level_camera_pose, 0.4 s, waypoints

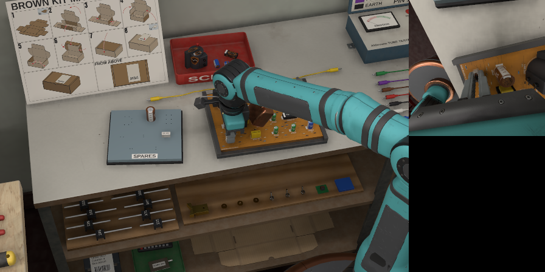R 79 1449 1185, 0 100 0, -18 0 98, 9. Camera 2287, 0 77 63, 100 -1 0
R520862546500600500482500598009

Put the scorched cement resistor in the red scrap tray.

R521852549500600500482500598000
